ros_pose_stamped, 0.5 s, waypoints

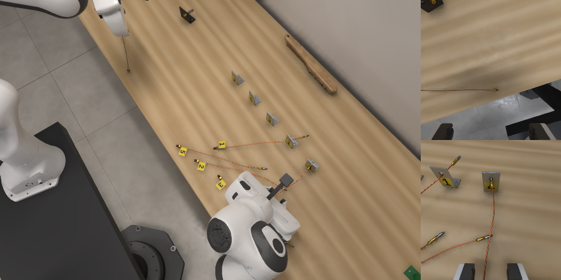R 611 -199 54, 69 9 -72, 13 -99 0, 34. L 533 468 211, 7 -6 -100, -33 -94 3, 80. Camera 402 -320 954, 16 37 -91, 83 -55 -8
right_pose: {position: {x: 0.6110, y: -0.1985, z: 0.0539}, orientation: {x: -0.925, y: -0.061, z: -0.374, w: 0.025}}
right_gripper: {position: 0.0338}
left_pose: {position: {x: 0.5334, y: 0.4677, z: 0.2108}, orientation: {x: 0.985, y: -0.165, z: 0.037, w: 0.023}}
left_gripper: {position: 0.0800}

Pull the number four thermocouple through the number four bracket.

right_pose: {position: {x: 0.6177, y: -0.1923, z: 0.0211}, orientation: {x: -0.948, y: 0.010, z: -0.319, w: -0.005}}
right_gripper: {position: 0.0238}
